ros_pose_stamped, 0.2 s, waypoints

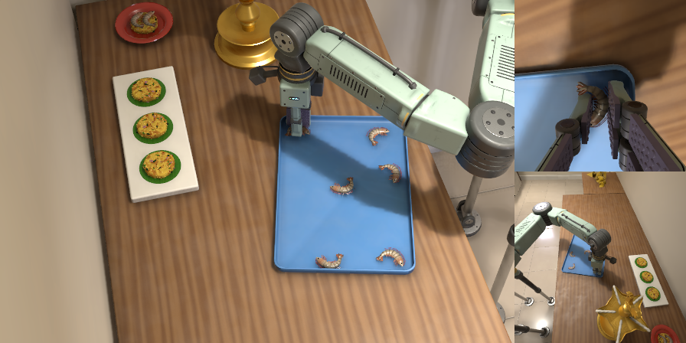R 615 134 850, 0 0 -100, -20 -98 0, 14. Base. Camera 695 1163 2106, 0 -59 -81, -100 5 -4
pose: {position: {x: 0.6146, y: 0.1336, z: 0.8497}, orientation: {x: 0.995, y: -0.102, z: -0.002, w: 0.001}}
gripper: {position: 0.0142}
base: {forward: 0.0000, left: 0.0000, turn_left: 0.000}

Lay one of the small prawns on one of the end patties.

pose: {position: {x: 0.6146, y: 0.1336, z: 0.8687}, orientation: {x: 0.995, y: -0.102, z: -0.001, w: 0.001}}
gripper: {position: 0.0124}
base: {forward: -0.0002, left: 0.0002, turn_left: 0.000}
